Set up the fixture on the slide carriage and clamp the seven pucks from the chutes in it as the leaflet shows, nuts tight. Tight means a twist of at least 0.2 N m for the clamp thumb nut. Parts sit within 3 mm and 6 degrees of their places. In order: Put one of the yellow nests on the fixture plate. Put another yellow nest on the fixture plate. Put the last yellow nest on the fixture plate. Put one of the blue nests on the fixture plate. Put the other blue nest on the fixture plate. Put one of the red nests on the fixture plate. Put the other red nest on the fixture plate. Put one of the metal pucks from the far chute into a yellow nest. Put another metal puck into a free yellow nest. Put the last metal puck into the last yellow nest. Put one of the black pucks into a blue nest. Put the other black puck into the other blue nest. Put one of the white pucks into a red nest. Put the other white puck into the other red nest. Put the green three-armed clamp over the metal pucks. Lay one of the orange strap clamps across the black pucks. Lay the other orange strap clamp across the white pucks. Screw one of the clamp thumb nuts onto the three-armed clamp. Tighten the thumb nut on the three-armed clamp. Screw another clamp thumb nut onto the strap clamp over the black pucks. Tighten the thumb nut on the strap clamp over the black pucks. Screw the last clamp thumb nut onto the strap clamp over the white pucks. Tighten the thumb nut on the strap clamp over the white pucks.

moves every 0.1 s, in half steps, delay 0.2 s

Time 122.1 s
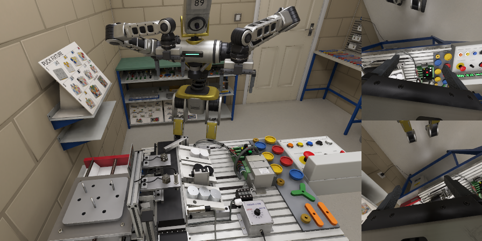C532 R484586486500600500597500475110e419542515 L554594453500600500597500475110e613531495

hold
R500494500 L500494500
R500480500e500482500 L500480500e500482500
R500466500e500464500 L500466500e500464500
R500460500e500458500 L500460500e500456500
R500464500e498462499 L500466500e501462498
R500478500e498474499 L500478500e501474498
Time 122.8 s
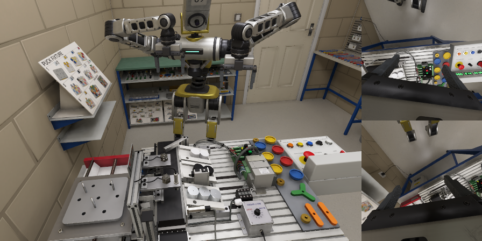C532 R484580487500600500597500475110e419538515 L554588453500600500597500475110e613527495

L500492500
R500500500
hold
hold
hold
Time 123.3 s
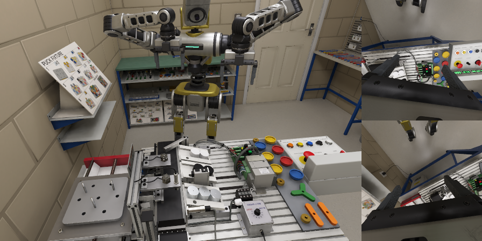C532 R484577486500600500597500475110e418532515 L554585453500600500597500475110e613521495

B503500503
B513500511
B527501523
B541501536
L503504495 B551502545
B557502549
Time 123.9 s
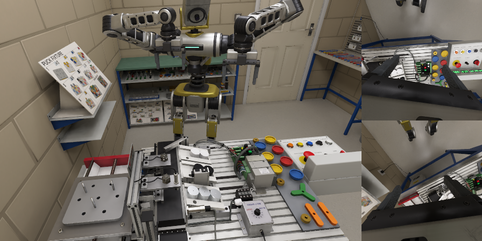C532 R486576481500600499598500478110e419532506 L557584449500600500598500479110e614521492

B557503549
B553502546
B545502540
R501498503 B533501529
L498498504 B518501516
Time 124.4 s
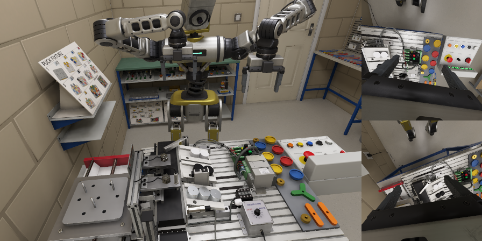C532 R495577449500600500600500494110e426532460 L571585430500600500600500495110e620521481

R497498505 B505500507
B499500508
B498500516
L501500498 B499500527
R504500497 B500500537
